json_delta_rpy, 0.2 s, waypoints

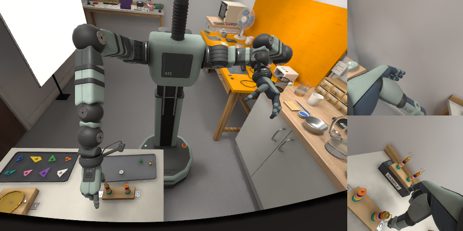R 629 -274 108, -4 1 -100, 100 -1 -4, 48, tips 11 -2 104, 13 82 106, 6 37 62, -8 34 55. L 456 260 351, 60 -61 -52, -68 -73 8, 81, tips 13 10 103, 18 -89 104, 3 -89 105, -11 -90 102. Base. Camera 861 -95 682, -72 11 -68, 7 99 9

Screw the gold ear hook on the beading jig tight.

{"right": {"position": {"x": 1.5, "y": 11.6, "z": 0.3}, "rotation": {"roll": 0.0, "pitch": 0.1, "yaw": 0.0}, "grip": 0.62, "thumb": {"thumb_x": 0.5, "thumb_y": -1.3, "thumb_z": -0.5}, "index": {"index_x": 0.1, "index_y": -0.1, "index_z": 0.0}, "middle": {"middle_x": 0.0, "middle_y": 0.0, "middle_z": 0.1}, "ring": {"ring_x": 0.0, "ring_y": 0.0, "ring_z": 0.1}}, "left": {"position": {"x": 0.2, "y": 0.3, "z": -0.2}, "rotation": {"roll": 0.0, "pitch": 0.1, "yaw": 0.0}}, "base": {"forward": -0.2, "left": 0.0, "turn_left": 0.0}}
